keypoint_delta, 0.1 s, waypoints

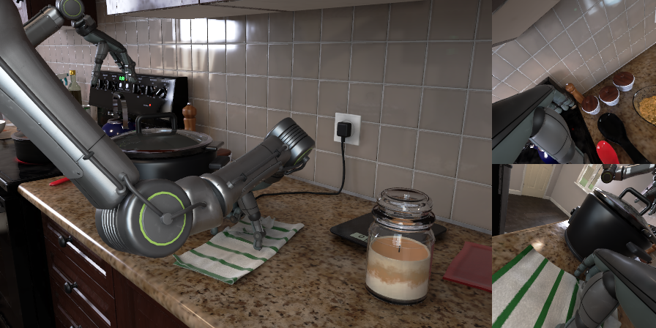R -27 384 847, -3 100 3, -81 -4 59, 70, tips 18 -8 145, 18 109 149, 7 52 89, -11 48 79, -25 47 71. L -431 97 1428, 0 100 0, -74 0 -68, 114, tips 18 13 147, 25 -124 148, 5 -124 149, -15 -125 145, -33 -123 122. Camera 403, 0 26 97, 100 0 0

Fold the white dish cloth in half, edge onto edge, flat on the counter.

R497500503495500503502499498t500506503i500503500m500500500r500500500l500500500 L500500500500501501500501501
